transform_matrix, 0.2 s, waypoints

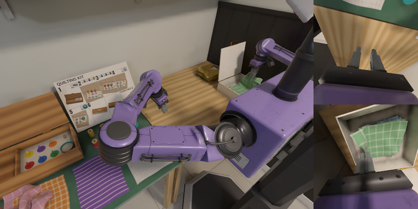R 379 -506 132, 0 -2 -100, 8 100 -2, 4. L 422 211 159, 2 -31 -95, 100 5 0, 30. Base. Camera -65 541 717, 64 -38 -67, -53 -85 -2
right matrix: -0.997 0.079 -0.002 0.379 0.079 0.997 -0.024 -0.506 0.000 -0.024 -1.000 0.132; gripper: 0.004
left matrix: -0.043 0.999 0.016 0.422 0.951 0.046 -0.305 0.211 -0.305 0.002 -0.952 0.159; gripper: 0.030
base: 0.000 0.000 0.000

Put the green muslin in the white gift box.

right matrix: -0.996 0.087 -0.007 0.382 0.087 0.994 -0.070 -0.485 0.001 -0.070 -0.998 0.121
